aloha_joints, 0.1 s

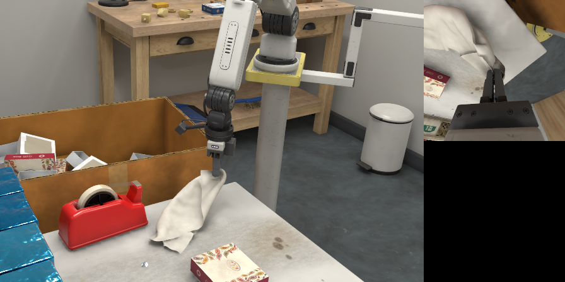R joints 11 47 108 0 25 79, 525 -84 866, 0 0 -100, -100 1 0, 2. Camera 1634 124 1497, -88 -18 -44, -22 97 5
[0.200, 0.826, 1.877, -0.001, 0.441, 1.377, 0.03]

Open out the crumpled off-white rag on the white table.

[0.197, 0.866, 1.999, -0.001, 0.281, 1.380, 0.01]
